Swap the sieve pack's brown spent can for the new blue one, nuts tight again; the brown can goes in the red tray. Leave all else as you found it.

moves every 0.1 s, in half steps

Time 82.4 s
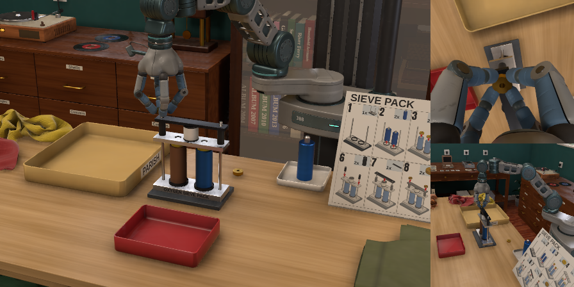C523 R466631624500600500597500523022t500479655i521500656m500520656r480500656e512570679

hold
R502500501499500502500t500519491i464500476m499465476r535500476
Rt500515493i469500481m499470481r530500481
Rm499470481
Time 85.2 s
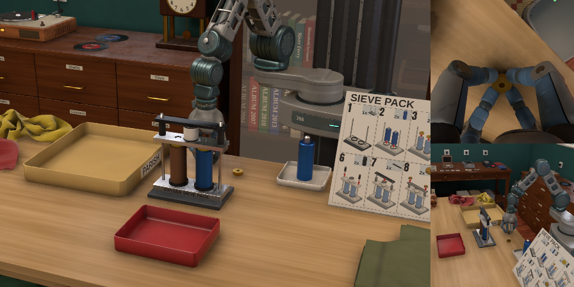C523 R494686668500600500590500457022t500479656i521500656m500520656r480500656e521563703

R500500500500498500500t500505498i490500496m499491496r509500496
R500498500500496500500t500499500i501500500m500501500r499500500
R500486500t500497500i503500500m500503500r497500500
R500468500t500495500i504500500m500504500r496500500
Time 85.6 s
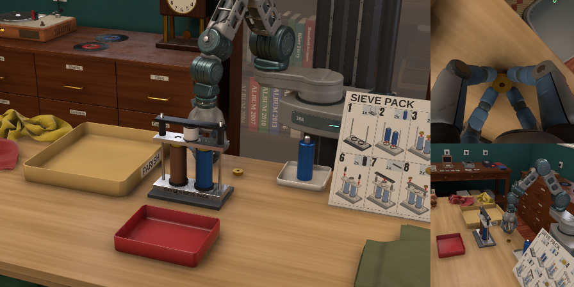C523 R494685668500600500591500459027t500476656i523500657m500522657r477500657e521563703

R500438500500506500500t500482501i518500500m500519500r481500500
R501414498500514500500t500470501i530500500m500531500r470500500
R501394496500522500500t500472501i530500500m500530500r470500500
R499384492500526500500t500483500i520500500m500520500r480500500
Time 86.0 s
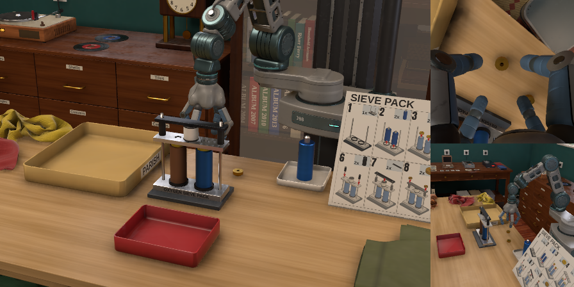C523 R494664667499600500585500448085t500447658i551500657m500551657r449500657e528556712

R495380479501528498500i509500500
R494384467501528498500
R489394449501530498500
R487404432501530498500e490506469
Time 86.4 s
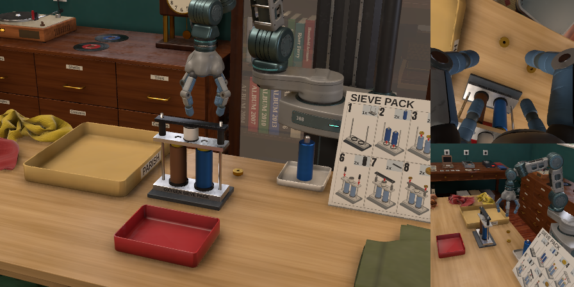C523 R492640659500600500572500431094t500443657i556500658m500556657r443500657e533552715

R483422410501530498500
R480440396501528498500
R480458386500526500500
R479472383500526500500
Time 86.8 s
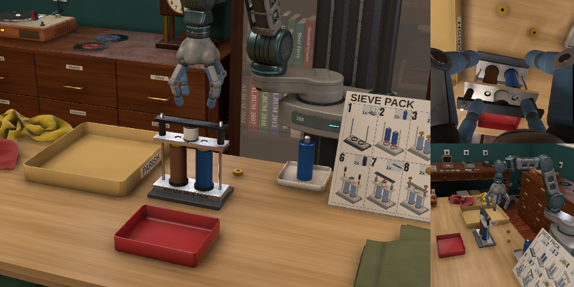C523 R488627636500600500556500417094t500443657i557500658m500557657r443500657e527555700

R480482389500526500500
R482494400500522500500
R488506430499516502500
R494514464499512502500
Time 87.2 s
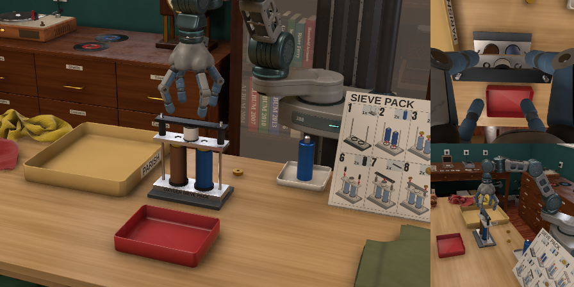C523 R485627619500600501544500410094t500443657i557500658m500557657r443500657e522562681

R498510486
hold
hold
R500500500
R500502500
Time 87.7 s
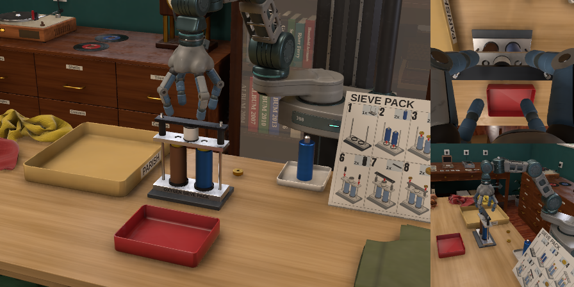C523 R484628618500600500542500409094t500443657i557500658m500557657r443500657e522562679

R500516500
R499534502
R497558500
R498574499
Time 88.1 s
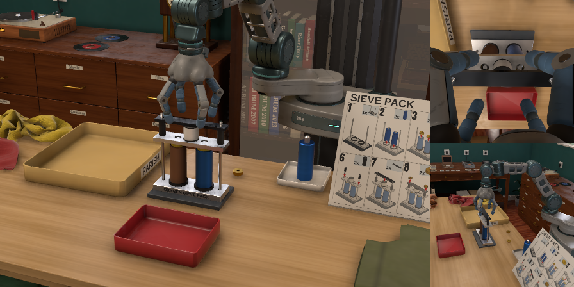C523 R484635618500600500542500409094t500443657i557500658m500557657r443500657e521563679

R501572498e491518499
R502560501
R500540503
R500526500
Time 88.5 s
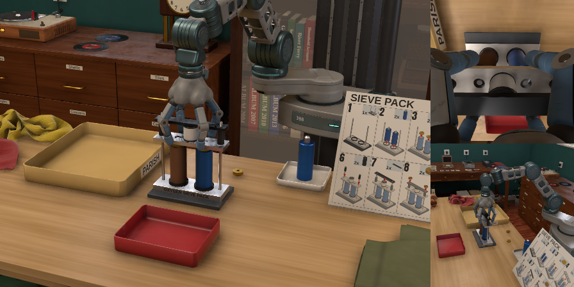C523 R484648618500600500542500409094t500443657i557500658m500557657r443500657e520566678

R500512500
hold
R500500500
hold
